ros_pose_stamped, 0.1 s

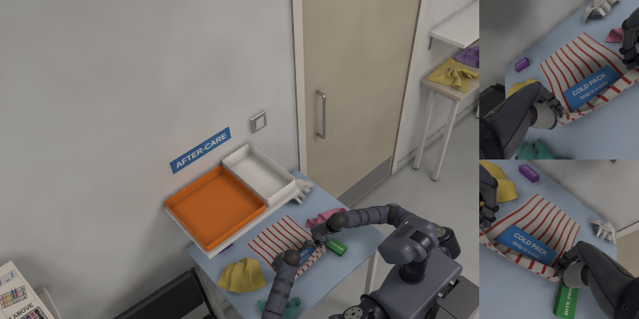R 478 -21 73, -19 11 -98, 98 0 -19, 0, tips 16 52 119, 19 58 126, 4 56 125, -13 50 121, -27 52 109. L 483 161 74, -19 -10 -98, -98 3 19, 0, tips 15 -51 119, 17 -57 126, 3 -56 125, -12 -51 122, -27 -53 110. Base. Camera -274 777 1763, 60 -37 -71, -63 -77 -13
right_pose: {position: {x: 0.4782, y: -0.0213, z: 0.0731}, orientation: {x: -0.705, y: -0.701, z: 0.029, w: 0.104}}
right_gripper: {position: 0.0000}
right_thumb: {thumb_x: 0.0163, thumb_y: 0.0524, thumb_z: 0.1189}
right_index: {index_x: 0.0188, index_y: 0.0579, index_z: 0.1260}
right_middle: {middle_x: 0.0043, middle_y: 0.0557, middle_z: 0.1252}
right_ring: {ring_x: -0.0125, ring_y: 0.0495, ring_z: 0.1215}
right_little: {little_x: -0.0273, little_y: 0.0516, little_z: 0.1093}
left_pose: {position: {x: 0.4829, y: 0.1609, z: 0.0741}, orientation: {x: 0.694, y: -0.712, z: -0.033, w: 0.103}}
left_gripper: {position: 0.0000}
left_thumb: {thumb_x: 0.0151, thumb_y: -0.0507, thumb_z: 0.1193}
left_index: {index_x: 0.0166, index_y: -0.0570, index_z: 0.1255}
left_middle: {middle_x: 0.0032, middle_y: -0.0563, middle_z: 0.1248}
left_ring: {ring_x: -0.0122, ring_y: -0.0512, ring_z: 0.1216}
left_little: {little_x: -0.0271, little_y: -0.0528, little_z: 0.1096}
base: {forward: 0.0000, left: 0.0000, turn_left: 0.000}

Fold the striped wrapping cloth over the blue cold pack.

right_pose: {position: {x: 0.4963, y: -0.0226, z: 0.0703}, orientation: {x: -0.704, y: -0.697, z: 0.050, w: 0.124}}
right_thumb: {thumb_x: 0.0196, thumb_y: 0.0715, thumb_z: 0.1077}
right_index: {index_x: 0.0197, index_y: 0.0361, index_z: 0.1166}
right_middle: {middle_x: 0.0043, middle_y: 0.0460, middle_z: 0.1207}
right_ring: {ring_x: -0.0125, ring_y: 0.0494, ring_z: 0.1215}
right_little: {little_x: -0.0273, little_y: 0.0515, little_z: 0.1093}
left_pose: {position: {x: 0.5001, y: 0.1597, z: 0.0707}, orientation: {x: 0.693, y: -0.709, z: -0.053, w: 0.124}}
left_thumb: {thumb_x: 0.0194, thumb_y: -0.0715, thumb_z: 0.1073}
left_index: {index_x: 0.0199, index_y: -0.0357, index_z: 0.1163}
left_middle: {middle_x: 0.0043, middle_y: -0.0477, middle_z: 0.1207}
left_ring: {ring_x: -0.0122, ring_y: -0.0511, ring_z: 0.1216}
left_little: {little_x: -0.0270, little_y: -0.0527, little_z: 0.1096}
